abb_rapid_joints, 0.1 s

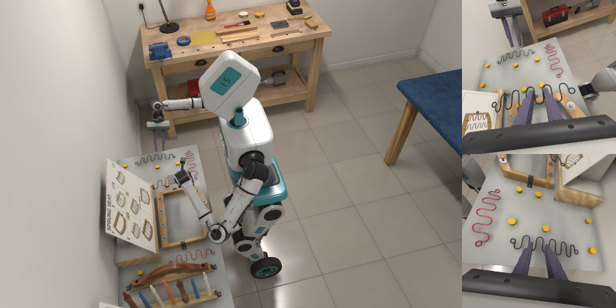R joints 26 52 -14 83 -96 89 -85, 489 -350 67, 15 51 -85, 99 -3 15, 31. L joints 42 27 -52 118 -117 78 -25, 392 -40 126, 11 -62 -78, -99 2 -15, 26. Torso joints 344. Base. Camera 282 1168 1568, -10 -67 -74, -98 20 -6
T_ROB_R: MoveAbsJ [26.1,52.0,-14.1,83.2,-96.0,89.0,-84.7], vmax, fine, tool0;
T_ROB_R: g_MoveTo 30.9;
T_ROB_L: MoveAbsJ [41.6,27.3,-52.0,118.4,-117.3,77.7,-25.3], vmax, fine, tool0;
T_ROB_L: g_MoveTo 25.8;
Set_torso [344.0];
Set_base [0.0,0.0,0.0];

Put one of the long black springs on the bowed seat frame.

T_ROB_R: MoveAbsJ [26.0,52.1,-14.2,83.3,-96.0,89.0,-84.6], vmax, fine, tool0;
T_ROB_L: MoveAbsJ [37.5,36.7,-48.2,122.9,-112.9,75.2,-29.4], vmax, fine, tool0;
T_ROB_L: g_MoveTo 13.5;
Set_base [-0.1,0.0,0.0];
